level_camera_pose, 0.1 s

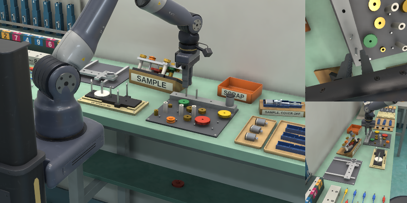R 134 710 1685, 0 100 -1, -44 -1 -90, 20. Base. Camera 782, 1 42 91, 100 -1 0
R533678671500600499456499410020 B500500500

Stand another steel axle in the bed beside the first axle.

R533682671
